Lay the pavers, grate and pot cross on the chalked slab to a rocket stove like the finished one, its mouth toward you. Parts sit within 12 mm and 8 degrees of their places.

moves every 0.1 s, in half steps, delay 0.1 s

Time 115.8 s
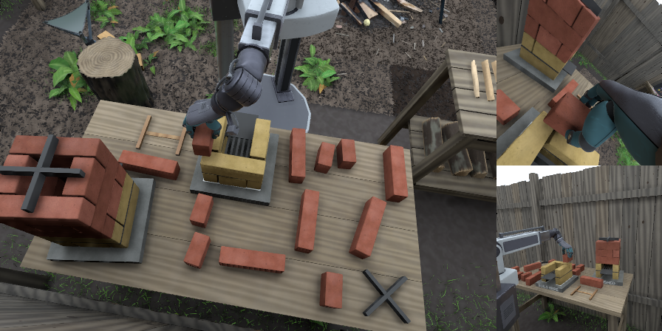C564 R476684365500600500400500510045t515516622i521576623m504576623r487576619l473576607e510636390

R520502531502508499500
R510500515
hold
Rm501492498l499500500
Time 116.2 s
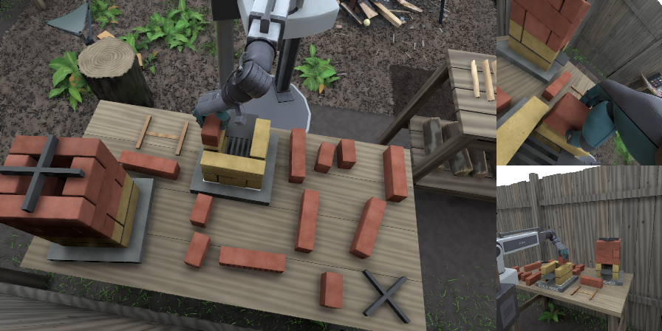C564 R481685372500600500401500516045t515516622i521576623m504576623r487576619l473576607e514637396

hold
R500498500
R500508500
R498516499501500498500
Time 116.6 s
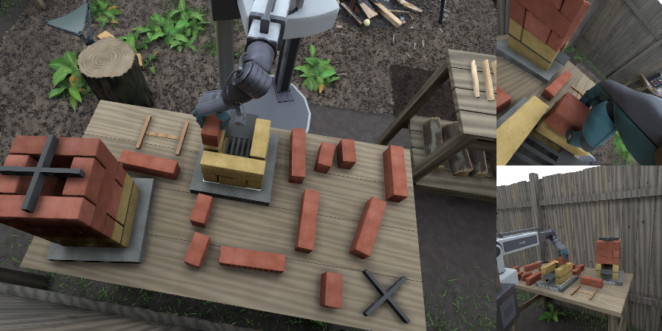C564 R481686372500600500401500516045t515516622i521576623m504576623r487576619l472577607e514637396

R496518499
R496518499499500498500
R499514498499500498500
R501506498501500498500l501499500
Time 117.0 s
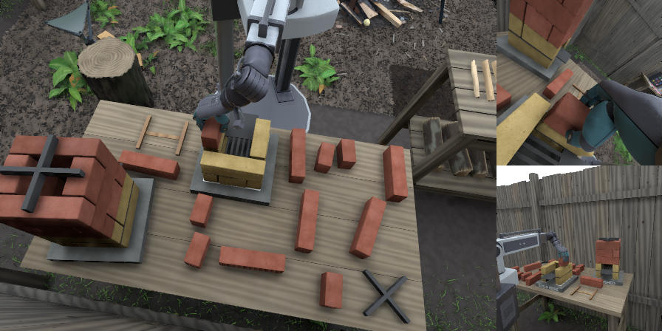C564 R481690372502600500401502516045t515516622i521576623m504576623r487576619l472577607e513640396

R500500500
hold
Rl500501500
R501496498
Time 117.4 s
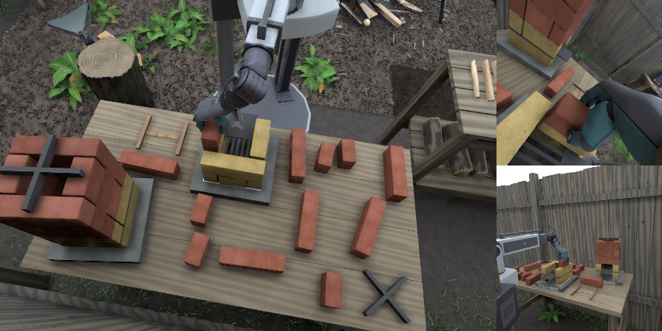C564 R480692372503600500401503516045t515516622i521576623m504576623r487576619l473577607e513641396

Rt496502499i500507500m500508500r500507500l500507499
Rt495494500i500511500m500511501r501511500l503506498
Rt496494500i499511499m501511501r501511500
R500502500t499494500i499511499m500511500r501511499l502507498
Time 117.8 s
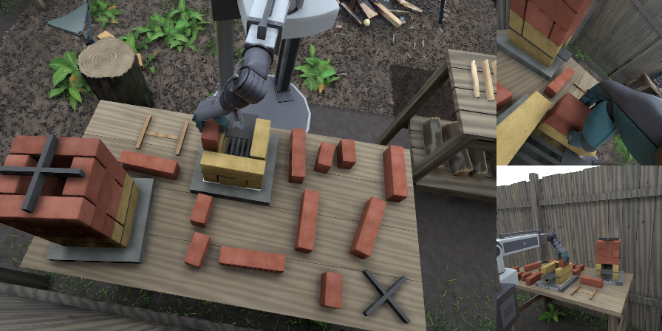C564 R481691372502600500401502516051t511516622i521581623m504582624r488582619l473582606e513641396

Rt499494499i500506499m500509499r500508500l498509497
R501502498t499493500i500502500m499507499r499505500l497508497
Rt498492500i501502500r499503500l497506498
Rt498494500i500501500m500501500r499502500
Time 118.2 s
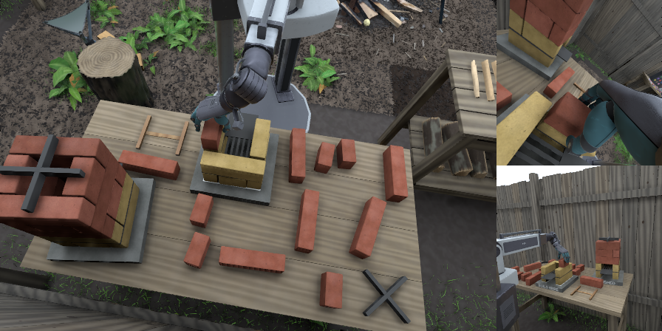C564 R481692372503600500401502516070t509507621i521591622m504594623r488593619l474591603e513641396

Ri500503500
hold
hold
Ri500501500
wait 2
R499502498
hold
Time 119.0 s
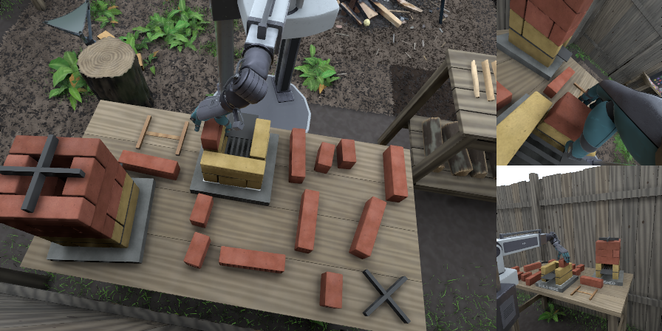C564 R481692372503600500401503516078t508502621i521594622m504595623r487595619l472594602e513641396

hold
R501500498
hold
R501494498t507503501i500497501m500497500r500496500l500497501
R501482498t507504501i500495501m500496500r500495500l500496502
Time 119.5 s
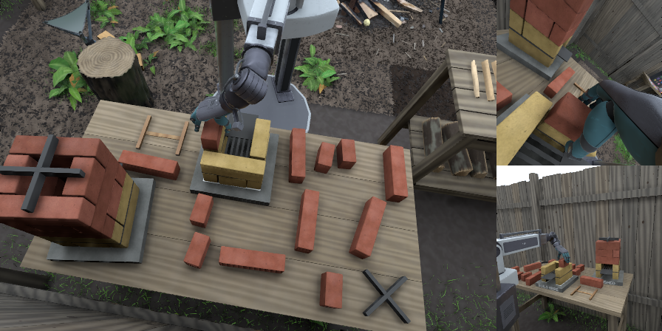C564 R480692372503600500401503516078t508502621i521594622m504595623r487595619l472594602e513642396

R501466498l500497501
R499450496t502501500i500499500m500501500
R495448476t501509500i500495501m500498500
R491456445500502500500t501500500i500499500
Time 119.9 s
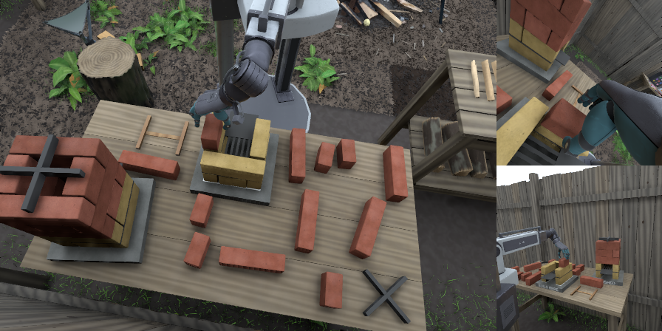C564 R480683371503600500401503516071t514505622i521590623m504592623r487591619l472591604e513636396

R487478421499504502500t501504500i500496501
R484508410499506502500t500496500i500502500
R485528408
R486538413499504502500
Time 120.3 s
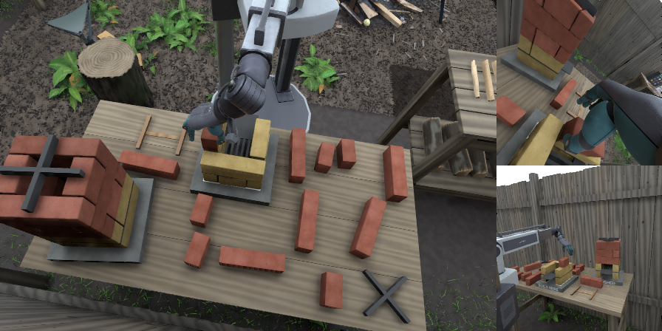C564 R477681354502600500402502519067t515508622i521588623m504590623r487591619l472591604e510632379

R485546415499504502500
R485552421499504502500
R486556425499504502500
R489562430
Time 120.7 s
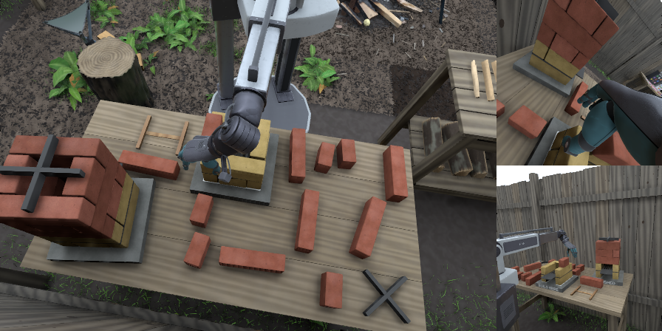C564 R474691336501600501403501522069t515506622i521589623m504590623r487591619l472591604e507640360

R491572439498502499500
R492580450498502499500
R493580465499502502500
R498576479
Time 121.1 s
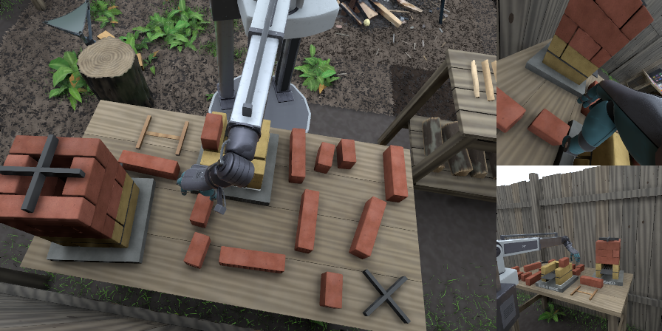C564 R472708324501600500403500524069t515506622i521589623m504590623r487591619l472591604e505654346

R499562489
R499544496
R500528500
hold
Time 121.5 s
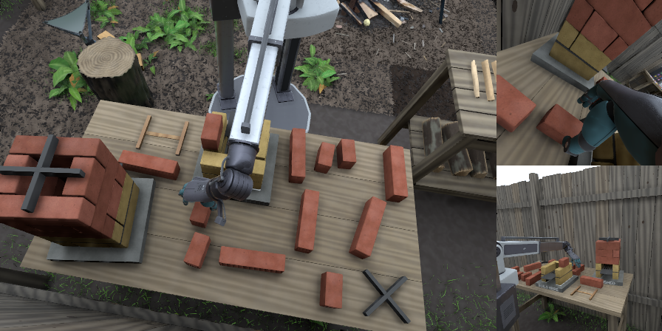C564 R471720321500600500403500524069t515506622i521589623m504590623r487591619l472591604e504666342

hold
hold
hold
R502522501t500502499i500499500m500499499r500497500l500499501
R502544501t500505499i500495500m500495499r500494500l500496501
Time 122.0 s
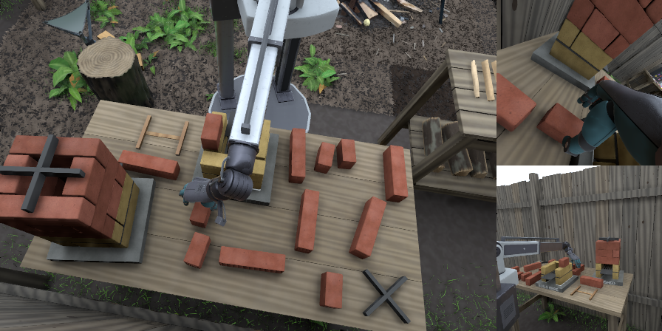C564 R471721321500600500403500524069t515506622i521589623m504590623r487591619l472591604e504667343

R500550500t500505500i500495500m500495500
R500544500i500494500m500495500r500494500l500497501
R500534500i500494500m500495500r500495500l500501500
R500524500t500501500i500494500m500495500r500495500l500501500
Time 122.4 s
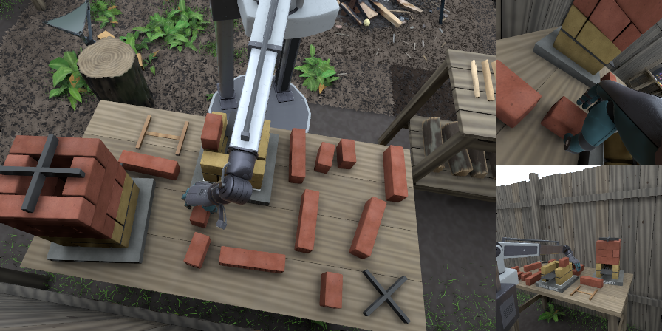C564 R472731322500600500403500524059t515510622i521584623m504585623r487584619l472587605e504676343

R502516501t500502500i500494500m500495500r500495500l500498501
R502510501t500503500i500494500m500495500r500495500l500496501
R501504498t500504500i501500500m500495500r500495500l500496501
Rt500504500i500501500m499500500r500501500l500496501
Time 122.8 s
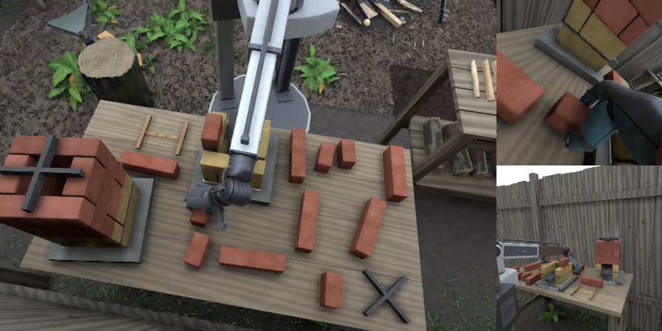C564 R472735322500600500403500524051t515512622i521578623m504579623r487579619l472586605e505679343

Rt500504500i500501500r500501500l500499500
Rt500504500l500499500
Rt500499500l500499500
Rt501508499i500494500m501497500r500499500l500496501
